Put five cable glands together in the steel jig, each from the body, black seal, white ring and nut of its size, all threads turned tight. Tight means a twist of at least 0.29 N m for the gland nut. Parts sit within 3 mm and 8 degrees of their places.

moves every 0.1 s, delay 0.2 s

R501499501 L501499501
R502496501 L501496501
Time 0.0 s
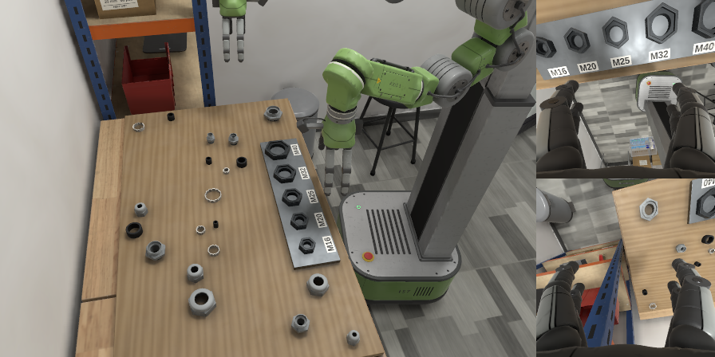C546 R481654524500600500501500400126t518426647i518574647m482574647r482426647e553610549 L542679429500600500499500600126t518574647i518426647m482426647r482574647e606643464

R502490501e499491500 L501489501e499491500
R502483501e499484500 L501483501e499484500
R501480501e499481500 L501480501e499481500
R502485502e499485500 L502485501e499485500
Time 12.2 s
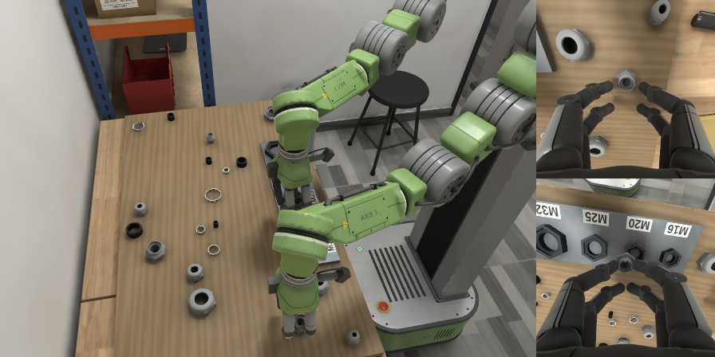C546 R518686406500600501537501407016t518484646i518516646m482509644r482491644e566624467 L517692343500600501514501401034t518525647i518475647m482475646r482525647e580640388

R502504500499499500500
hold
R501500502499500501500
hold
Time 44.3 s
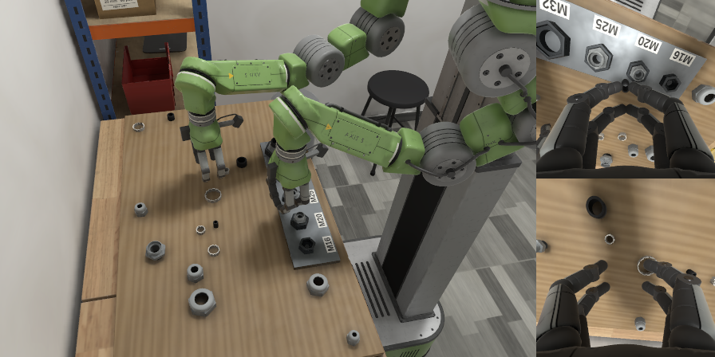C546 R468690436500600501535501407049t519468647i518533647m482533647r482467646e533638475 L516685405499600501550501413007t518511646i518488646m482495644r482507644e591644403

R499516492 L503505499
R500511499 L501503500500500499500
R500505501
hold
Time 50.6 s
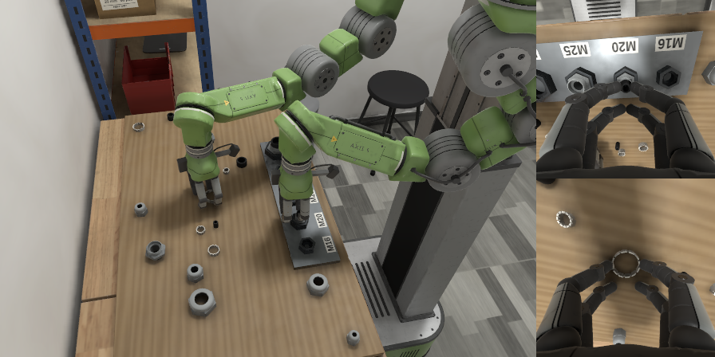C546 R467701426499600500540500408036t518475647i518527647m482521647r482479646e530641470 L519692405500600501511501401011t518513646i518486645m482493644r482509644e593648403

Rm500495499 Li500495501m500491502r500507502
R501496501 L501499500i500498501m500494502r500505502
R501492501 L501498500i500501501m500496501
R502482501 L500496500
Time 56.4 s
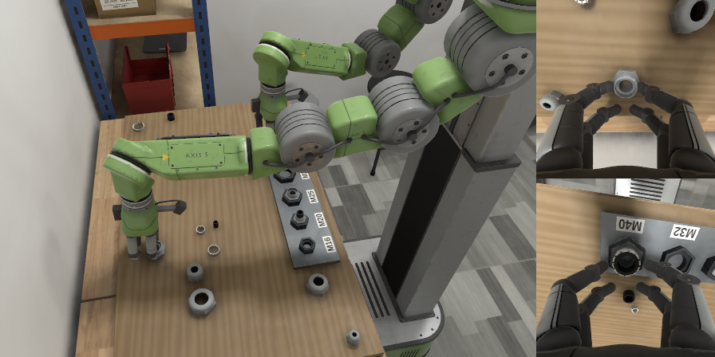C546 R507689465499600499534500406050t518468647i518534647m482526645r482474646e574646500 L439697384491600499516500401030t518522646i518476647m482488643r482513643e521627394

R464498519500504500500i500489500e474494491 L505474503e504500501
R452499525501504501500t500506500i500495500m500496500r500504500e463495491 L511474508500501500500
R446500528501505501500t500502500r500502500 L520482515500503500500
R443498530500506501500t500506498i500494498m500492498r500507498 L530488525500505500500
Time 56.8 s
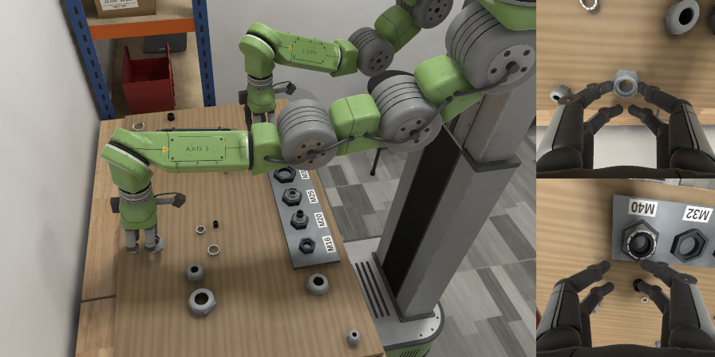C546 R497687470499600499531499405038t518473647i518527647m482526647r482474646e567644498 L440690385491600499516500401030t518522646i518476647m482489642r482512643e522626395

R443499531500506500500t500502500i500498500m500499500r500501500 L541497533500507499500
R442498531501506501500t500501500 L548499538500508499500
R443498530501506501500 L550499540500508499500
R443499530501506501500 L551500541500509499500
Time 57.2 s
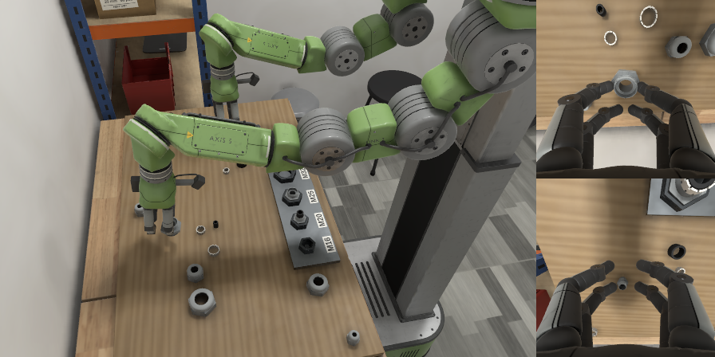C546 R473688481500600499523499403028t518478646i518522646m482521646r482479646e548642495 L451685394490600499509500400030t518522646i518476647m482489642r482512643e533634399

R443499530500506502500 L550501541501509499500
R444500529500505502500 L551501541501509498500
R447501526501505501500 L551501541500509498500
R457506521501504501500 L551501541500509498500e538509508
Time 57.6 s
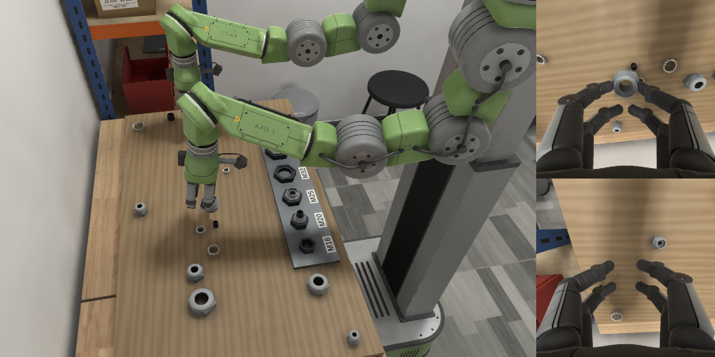C546 R449688494501600499515499401030t518477647i518523647m482523647r482477646e525636498 L470685411489599500497500400030t518522646i518476647m482489642r482512643e552642406

R469511515500503502500e471484507 L551500540501508499500e535508505
R483515509500502502500 L551500540501508499500e534505503
R493514503 L549499538500508499500e531501501
R500512499 L544501533500508498500e525500500
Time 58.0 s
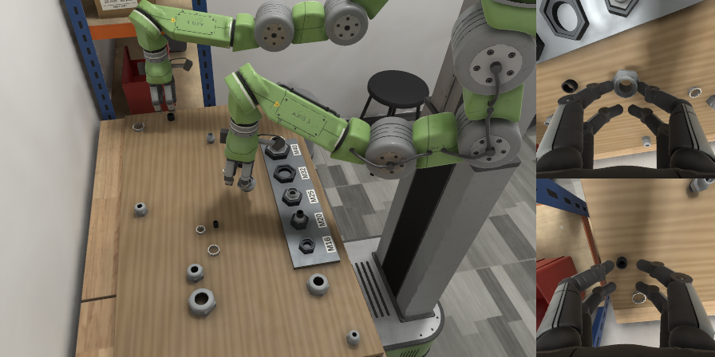C546 R431691503502600499509499400030t518477647i518523647m482523647r482477646e508628501 L491685428490600501485500401030t518522646i518476647m482489642r482512643e569647409

R501507499 L536502527501506499500e519500499
R500502499 L525505519501504499500e512502499
L515508511e507504499
Re499500500 L507508504500501499500e501504500
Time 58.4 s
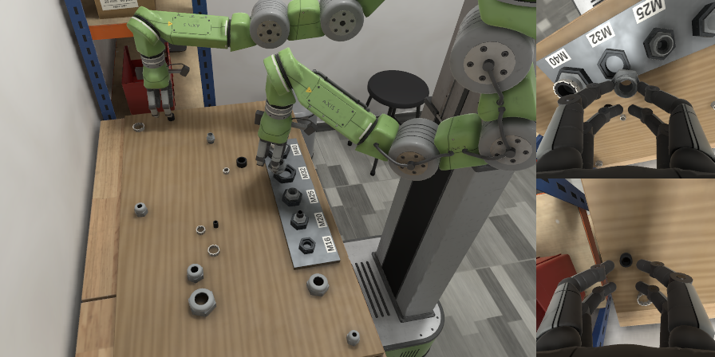C546 R429695504500600499508499400030t518477647i518523647m482523647r482477646e506628502 L508685442490600502475499403030t518521646i518476647m482489642r482512643e580647409

L503506501
hold
hold
R502499499
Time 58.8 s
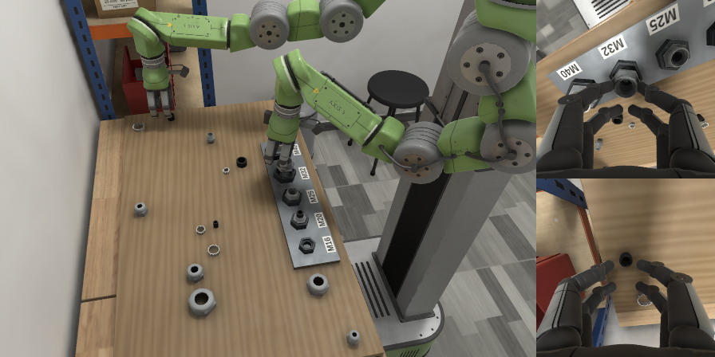C546 R428696504500600500508500400030t518477647i518523647m482523647r482477646e506628502 L511688445491600502473500404030t518522646i518476647m482489642r482512643e582649409

hold
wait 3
R502499499 L500500499
hold
L501500499
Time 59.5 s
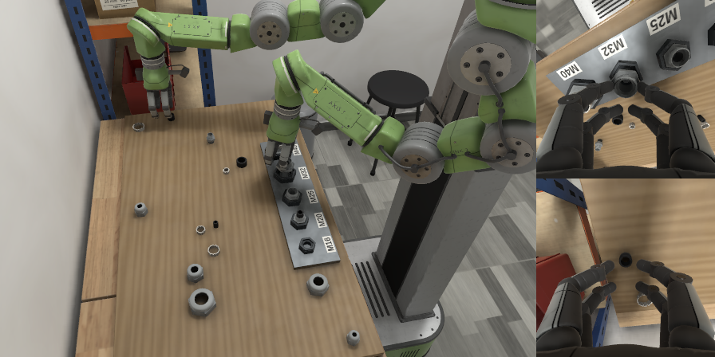C546 R428696504500600500508500400030t518477647i518523647m482523647r482477646e506628502 L511688445491600502473500404030t518521646i518476647m482489642r482512643e582649409

R501499499
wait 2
L501501499
L502502499501499500500
L502504499501498499500
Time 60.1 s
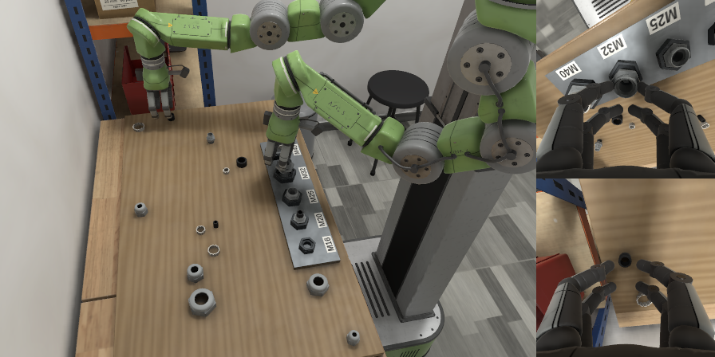C546 R429696504500600500508500400030t518477647i518523647m482523647r482477646e506628502 L511689445491600502473500404030t518522646i518476647m482489642r482512643e582649409

L502506499501498499500
R501500499 L501507500
R501503499 L501506500
R502506499 L501506499
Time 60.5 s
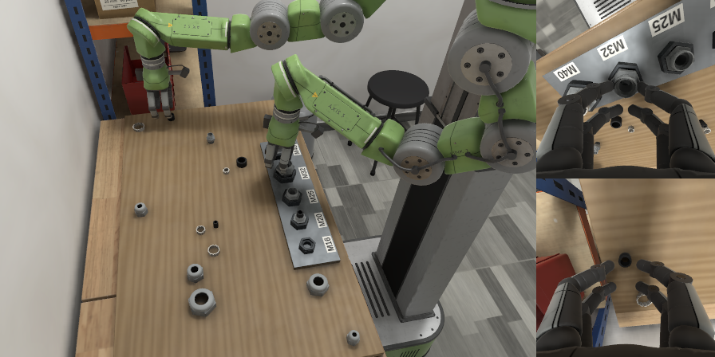C546 R429696504500600500508500400030t518477647i518523647m482523647r482477646e506628502 L512691445492600503475501403030t518522646i518476647m482489642r482512643e582649408

R502507500 L501506499
R501506500 L501505499
R501504500 L501504500
hold
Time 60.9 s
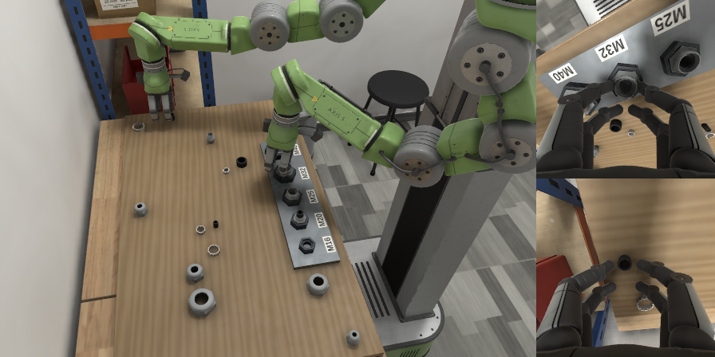C546 R429699504500600500508500400030t518477647i518523647m482523647r482477646e506629502 L511694445492600503475501403030t518522646i518476647m482489642r482512643e583651408

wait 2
Rt500503500i500497500m500497500r500502500 Lt500493498i500511497
R501500499t500508500i500491500m500491500r500508500 L502501499t500498499i500504499
Rt500512500i500488500m500488500r500512500 Lt500501500i500499500m500499500r500501500
R501500500501500500500t500501499i500497499m500497499r500502499 L502500499t500502500m500498500r500502500
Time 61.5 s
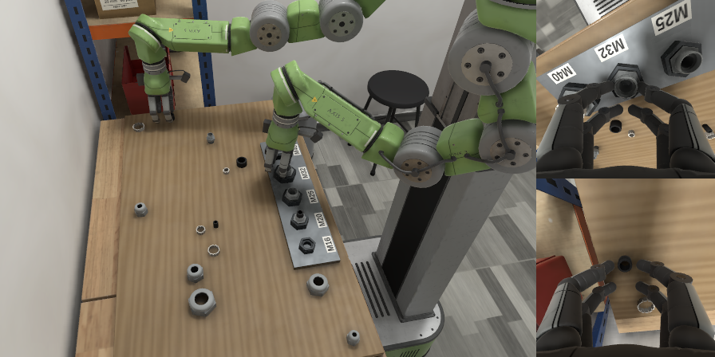C546 R429700504500600500508500400030t518477647i518523647m482523647r482477646e506630502 L511694445492600503475501403030t518522646i518476647m482489642r482512643e583651408

R501499500t500504498i500493497m500494497r500505498 Lt500502500i500498500m500497500r500503500
Rt500506496i500488494m500491495r500508496 L501499500t500503500i500497500m500497500r500503500
Rt500509497i500488495m500489496r500510496 L501495500t500505500i500494500m500492501r500508501
Rt500509497r500508497 L501490499500499500500i500496500m500490503r500510502
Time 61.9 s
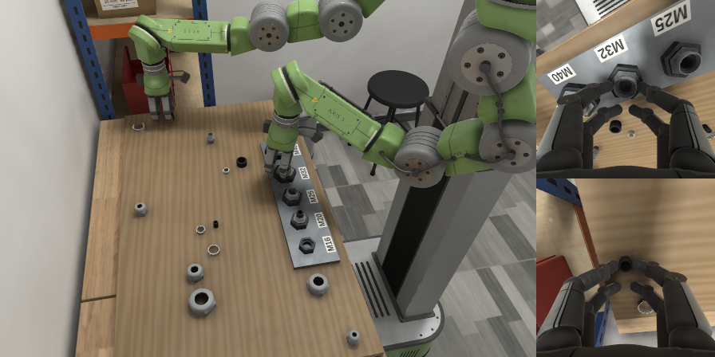C546 R428700504500600500508500400017t518483646i518517646m482514646r482485646e506630502 L512694445492600503475501403033t518523646i518475647m482488642r482513643e583651408

R502495500i500490497 L500485496500497500500t500502500i500499500m500489503r500510503
R502490499i500489497r500504499 L497482491500494500500t500502500m500490503r500509503
R502480499t500507498m500497499 L491486478499487500500t500507500i500495500m500488502r500512502
R502472499 L484493465499478499500t500509500i500492500m500488501r500512501
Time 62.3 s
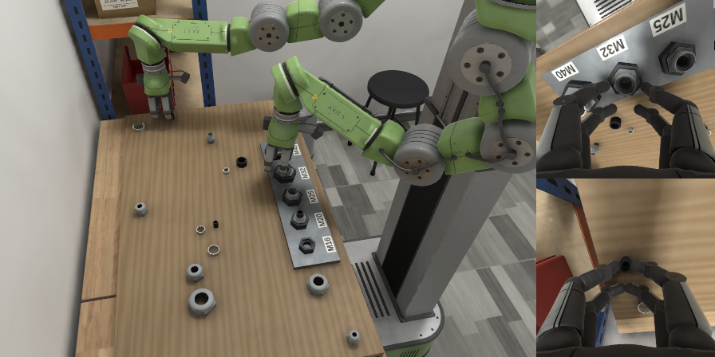C546 R428700504500600500508500400012t518486645i518514645m482506643r482492643e506629502 L511691444492600503477501403042t518528646i518470647m482478645r482522645e582649408

R506474495500499500500t500508498i500489496m500496499r500504499 L479498452500469499500m500491500
R512481489500497500500 L475499442500463499500t500504500
R522489478500493500500t500509497i500488496m500495498r500505498 L473500437500460499500
R532495468500490500500 L473500436500458499500m500499500
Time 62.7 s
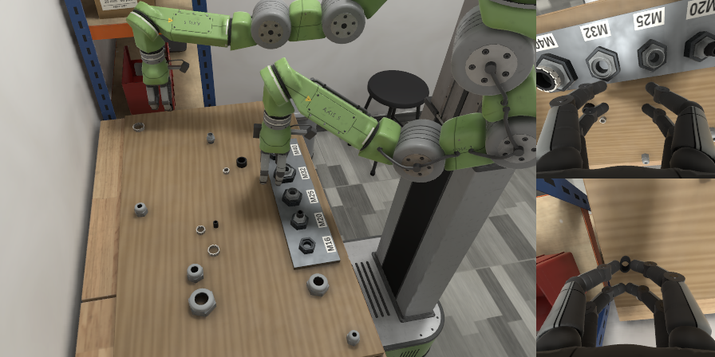C546 R429692504500600500508500400011t518486646i518514646m482506643r482493643e507628501 L507687434493600501499501400053t518535646i518466647m482466647r482534647e580646407

R541498459500487499500 L475499436500458499500m500499500r500501500e475495490
R547498455500485499500 L476499437500458499500
R549498452500484499500 L476499437500458500500
R550500452500484499500 L476499437500458500500
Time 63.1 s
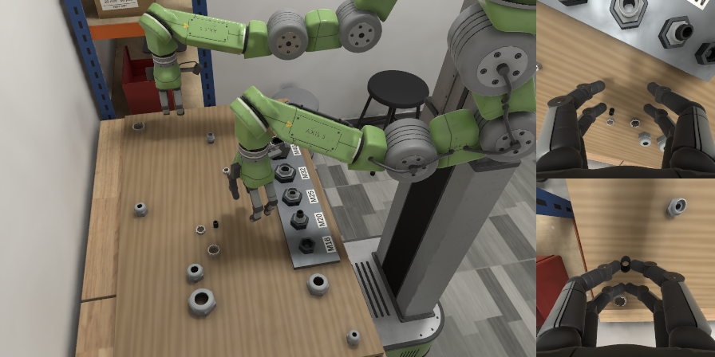C546 R441688491499600500522500402011t518487646i518514646m482505643r482493643e519633496 L494687405496600499560501420058t518537646i518463647m482463646r482537647e572643404

R549499452500485499500 L476499438500459500500
R549499452500485499500 L477499440500459500500
R549499452500484499500 L478499443500459500500
R550499453500484498500 L479500446500461501500
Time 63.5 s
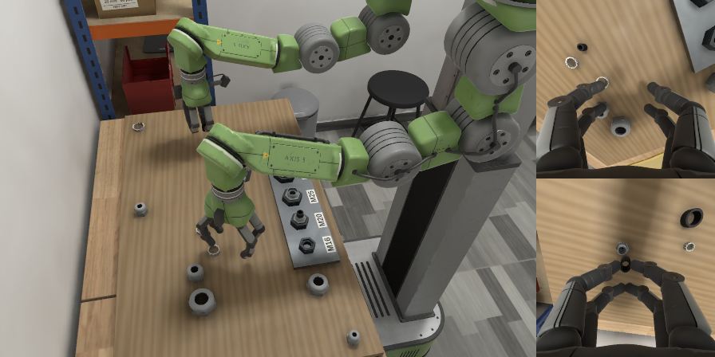C546 R461687472499600500543501410011t518487646i518514646m482505643r482493643e536638491 L485687379499600499595500468058t518537646i518463647m482463646r482537647e559638396

R551499453499484498500 L482503455500467501500
R551499453499484499500 L486506465500474501500
R551499453500484499500 L491510479499484501500
R550499453500485499500e509499495 L496513491499492501500e494507495
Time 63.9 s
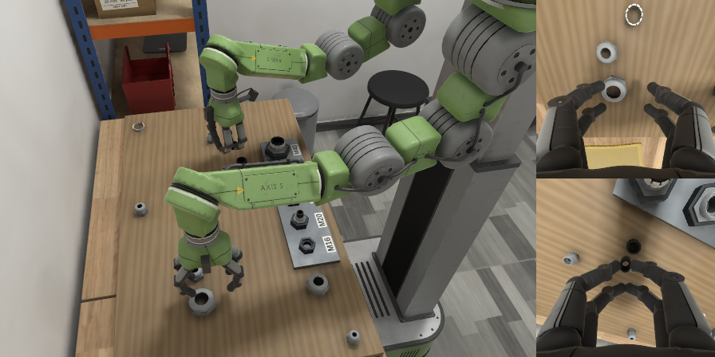C546 R482686453499600500562501421011t518487646i518514646m482505643r482493643e549640487 L476688357501600500598499522059t518537646i518463647m482463646r482537647e548632385

R550498454499485499500e514497492 L499511498
R548499457499485499500 L500506501
R542499462499487499500
R535500469499490499500
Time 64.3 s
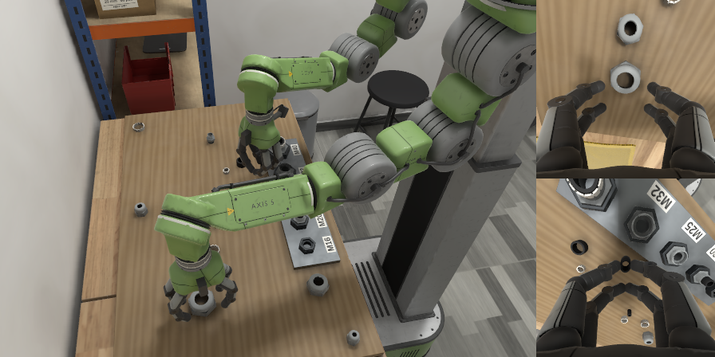C546 R502686433499600501577501437011t518487646i518514646m482505643r482493643e557641485 L474693350501600500593499537059t518537646i518463647m482463646r482537647e544633382

R523502480499493500500 L500499501
R512504490500496500500
R505505497
R502505500499499499500
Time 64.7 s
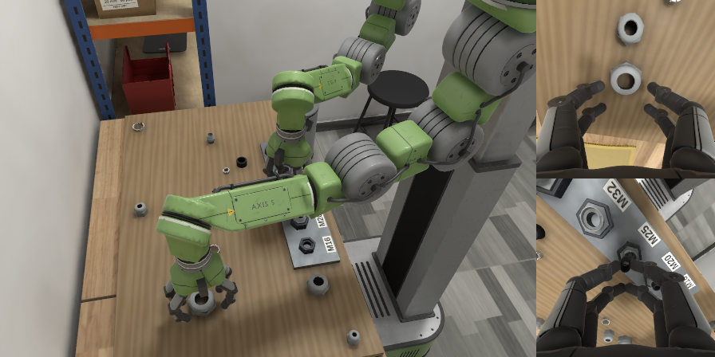C546 R516686420499600500586501449011t518487646i518514646m482505643r482493643e560641482 L474694350500600500593500537059t518537646i518463647m482463646r482537647e544633382

hold
hold
hold
hold
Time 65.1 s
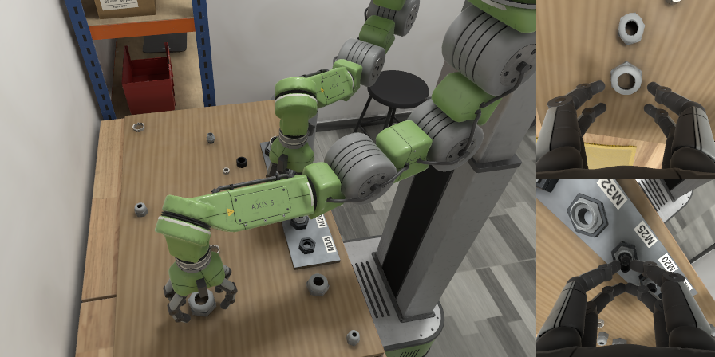C546 R518688419500600500587500451011t518487646i518514646m482505643r482493643e560642482 L474694350500600500593500537059t518537646i518463647m482463646r482537647e544633382

hold
L501499502
R500500502
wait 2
R501499502
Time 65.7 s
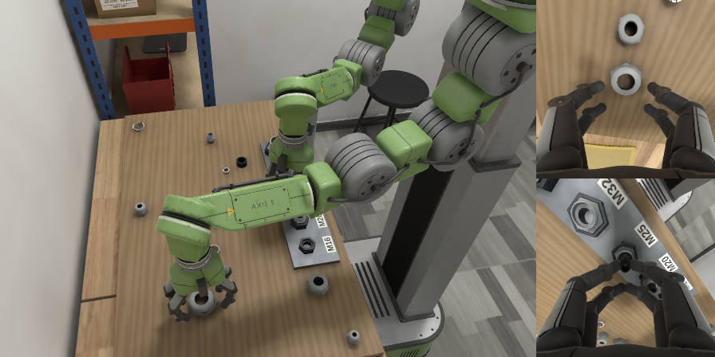C546 R517688420500600500587500451011t518487646i518514646m482505643r482493643e560642482 L474694350500600500593500537059t518537646i518463647m482463646r482537647e544633382

hold
R501500501
R501501501
R501502502500502500500
R501503502500504500500
R500504502500509500500
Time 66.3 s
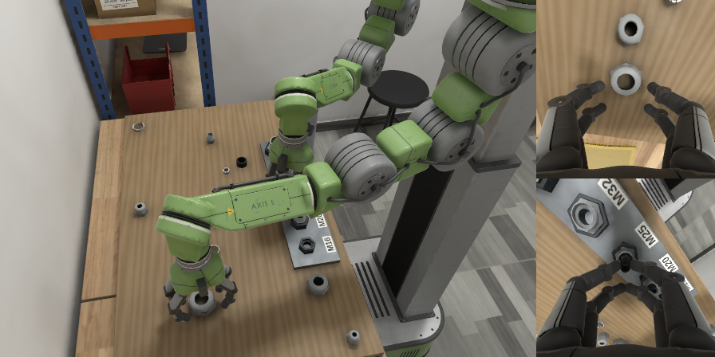C546 R517688420500600500587500451011t518487646i518514646m482505643r482493643e561642482 L474694350500600500593500537059t518537646i518463647m482463646r482537647e544633382

R499503503500515500500
R498502503500518500500 L501500502
R498502503500519500500 L501501502
R499502503500520501500 L501503502
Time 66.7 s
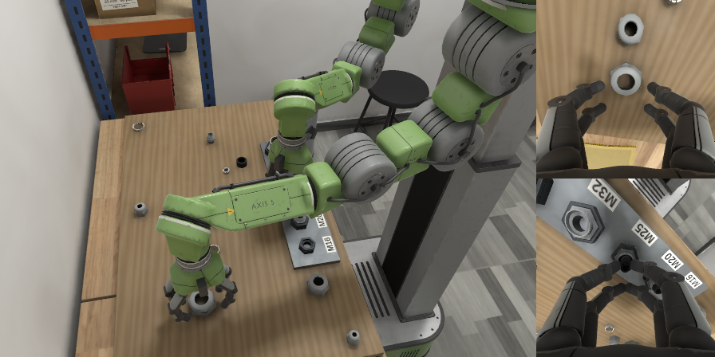C546 R517689420500600500580500440011t518487646i518514646m482505643r482493643e561644482 L474694350500600500593500537059t518537646i518463647m482463646r482537647e544633382

R500502504500520501500 L501506501
R500502504500519500500 L501508501
R499503504500519500500 L501508501
R499503504500520500500 L500508501
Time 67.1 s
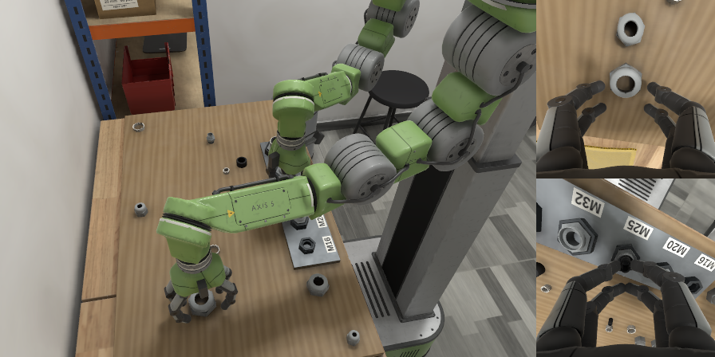C546 R516690421499600500557500418011t518487646i518514646m482505643r482493643e560646482 L474696351500600500593500537059t518537646i518463647m482463646r482537647e545634382

R500503504500520500500 L500508501
R500503504500519500500 L501507501
R500504504500518500500 L501504501
R500504504500516500500 L501503501
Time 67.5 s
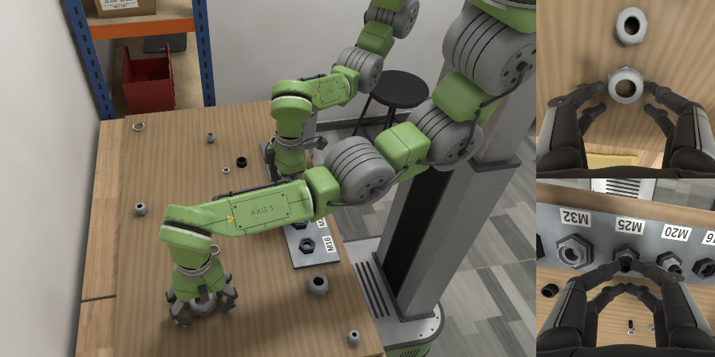C546 R516691422500600500535500406010t518487646i518514646m482505643r482493643e560648482 L474699351500600500593500537059t518537646i518463647m482463646r482537647e544635382

R500503504500512500500
R500503503500507500500i499490497
hold
R501503502501501501500
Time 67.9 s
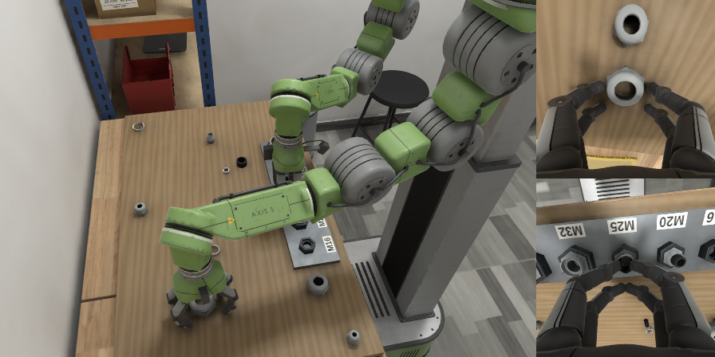C546 R515691423500600500512500401009t518487646i518513645m482505643r482493643e560649483 L474701351500600500593500537059t518537646i518463647m482463646r482537647e544636382

hold
hold
R500502501t500504498i499495499m500498499r500503499 L501499501500499501500t500495500i500506500m500505500r500494500
Rt500501500i500499500m500499500r500501500 L500500501t500489500i500511500m500511500r500489500
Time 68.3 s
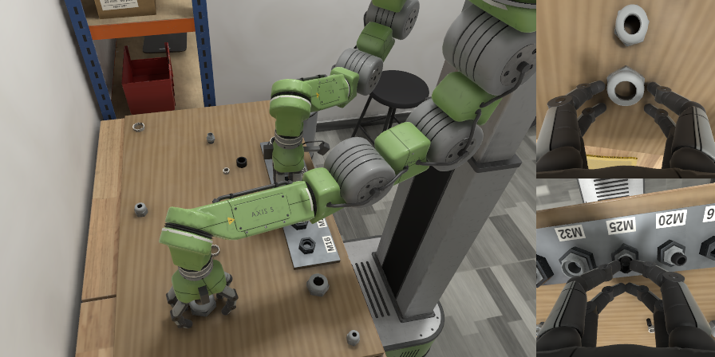C546 R515691423500600500510500400009t518487646i518513645m482505643r482493643e560649483 L474701351500600500593500537059t518537646i518463647m482463646r482537647e544636382

Rt500499500i500501500m500501500r500499500 Lt500488500i500512500m500512500r500488500
R501501502t500499500i500502500m500502500r500498500 Lt500499500i500503500m500502500r500497500
Rt500499500i500503501m500502500r500497500 Lt500497499i500508498m500503499r500496499
R501499501t500498499i500503500m500503500r500497500 Lt500494498i500513496m500507498r500493497
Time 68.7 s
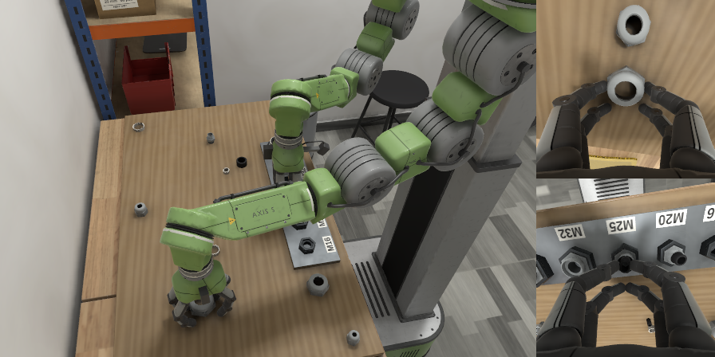C546 R515691423500600500510500400013t518485647i518513645m482507644r482492644e560649483 L474701351499600500593501538046t518530647i518468647m482472647r482527647e545636382

R501496501t500494500i500508501m500510502r500492502 Lt500490497i500514496m500510497r500490496
R500492502t501493500i500509501m500511502r500491502 Lt500488497i500515496m500511497r500490497
R497489506t501496500i500505501m500510502r500491502
R493489512m500507501r500493501 L502498501m500503500r500497500
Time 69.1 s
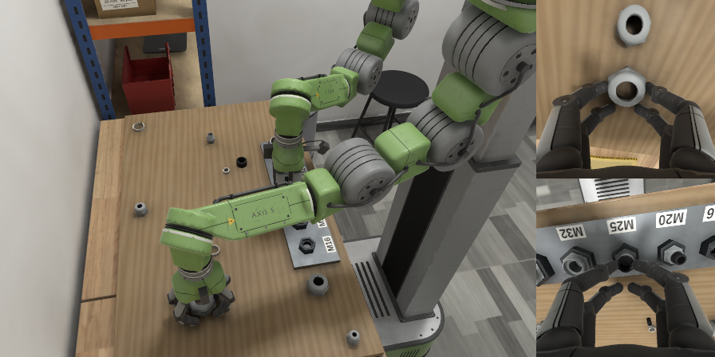C546 R515691423500600501510501400022t518481646i518519646m482512644r482487645e560649483 L474701351499600500593500538045t518531646i518470646m482479644r482520644e545636382

R484492522499501500500t500496500i500504500m500509501r500492501 L501495501
R475495533r500493501 L501490501
R468497545500501500500e497493513 L500481501e499498500
R464496552501502500500 L501473503
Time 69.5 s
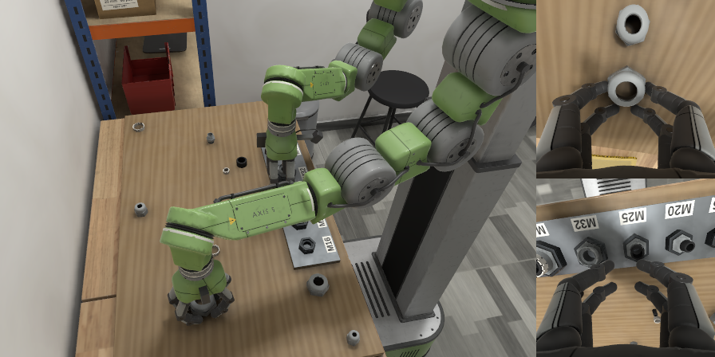C546 R510687430500600500509500400032t519476646i518524646m482523646r482477646e560647484 L474700351499600500593501538045t518531646i518470646m482483644r482516643e545636382

R464496555 L503473507
R467497556501502500500 L507481515500499499500
R470497557 L511489528500497499500
R473496558501502501500 L516494541500495500500
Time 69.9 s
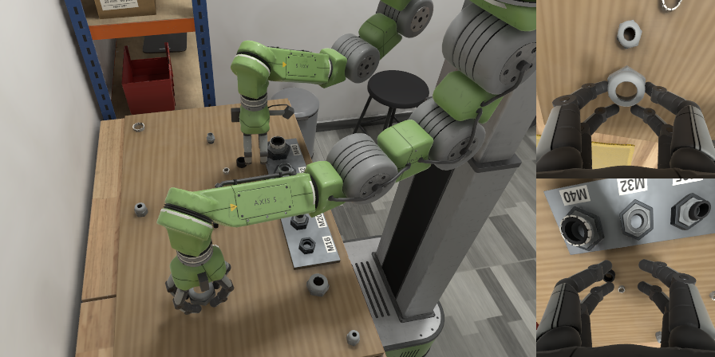C546 R495686450501600500507500400037t519474647i518526646m482526646r482474647e558644490 L474691353499600500593501538045t518531646i518470646m482483644r482516643e545634383

R478496559 L521496553500493500500
R482495560501502501500 L524496559500492500500
R486496560 L524497562501492499500
R489496560501502500500e496492511 L524497563501493499500e513500513
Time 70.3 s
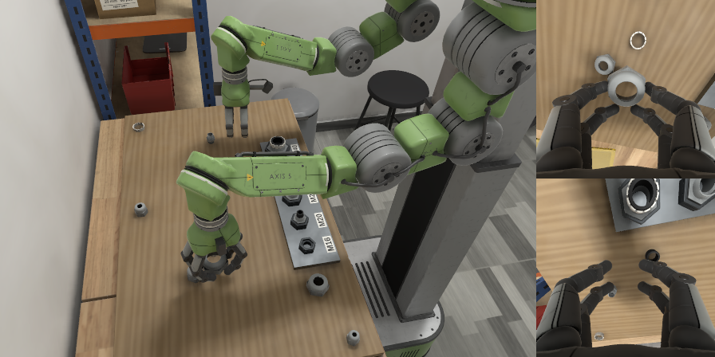C546 R484684474500600500505500400037t519474647i518527646m482526646r482474647e556642494 L481688370499600499589501545045t518531646i518470646m482483644r482516643e554635391

R493496560501502500500 L524497563501493499500
R495497559501502501500 L525497562501492500500e525507517
R498497554 L525498562501492500500e522510515
R500497546501501500500 L525497562501492500500e517508513
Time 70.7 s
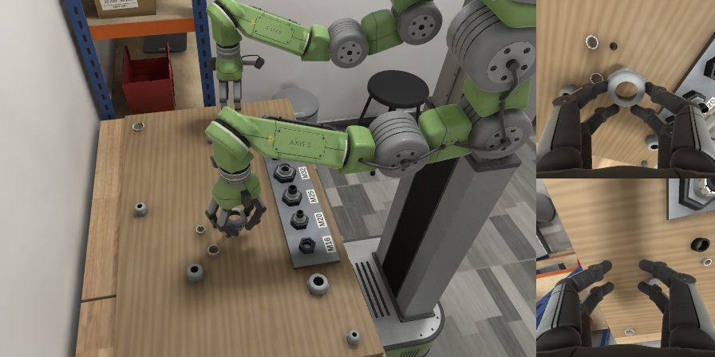C546 R479683499500600500502500400037t519474647i518527646m482526646r482474647e554639499 L490687396500600499584501554045t518531646i518470646m482483644r482516643e565636401

R500499533501501500500 L524497563501492499500e513503512
R500502520 L524497562501492499500e510500511
R500504509 L524497562501492499500e506500512
R501504502 L525497562501493500500e504499512
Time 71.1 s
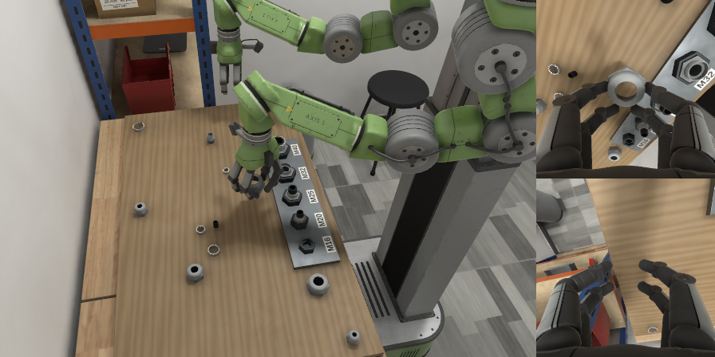C546 R478682516500600500500500400037t519474647i518527646m482526646r482474647e552638503 L500686422499600499577501563045t518531646i518470646m482483644r482516643e573639406

L524497562501493500500e501498514
R501500499 L523497559501493500500e497499516
Re500497500 L520498551501493499500e495500515
L517499542501494499500e496499514
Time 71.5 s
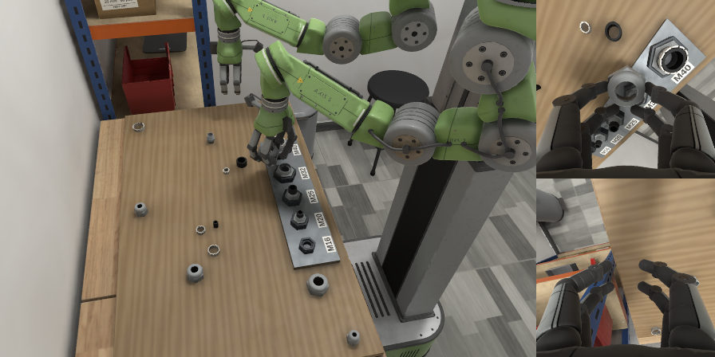C546 R478684518500600500500500400037t519474647i518527646m482526646r482474647e552639504 L508685444499600499571501570045t518531646i518470646m482483644r482516643e576639411

L511500527
L507503514501499500500
L503504505
L502505501
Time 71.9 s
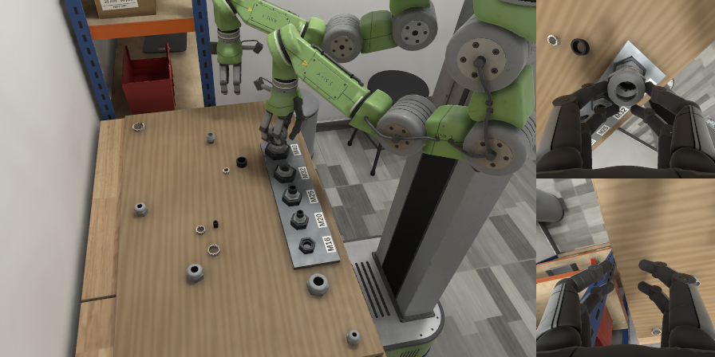C546 R478684518500600500500500400037t519474647i518527646m482526646r482474647e552638504 L514684463500600499565501576045t518531646i518470646m482483644r482516643e574638417

L501503499
hold
hold
hold
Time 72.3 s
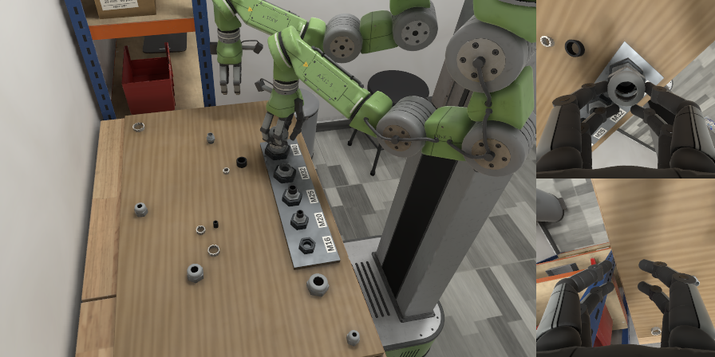C546 R478684518500600500500500400037t519474647i518527646m482526646r482474647e552638504 L515686464500600500565500576045t518531646i518470646m482483644r482516643e574639417

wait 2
R502499498 L501500498
hold
L501499498
R501499499
hold
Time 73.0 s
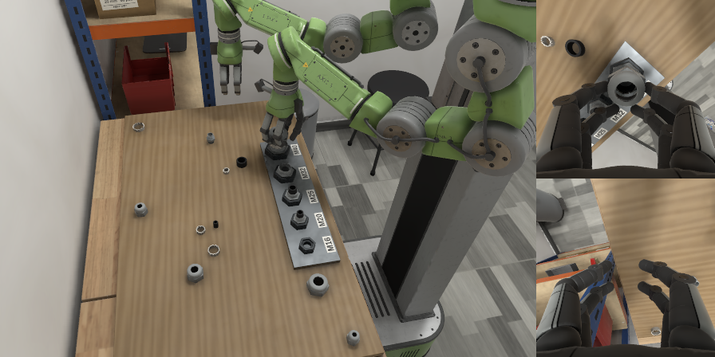C546 R478684517500600500500500400037t519474647i518527646m482526646r482474647e552638504 L514686463500600500565500576045t518531646i518470646m482483644r482516643e574639417

hold
L501501499
L501502499
L501504499
L501505499
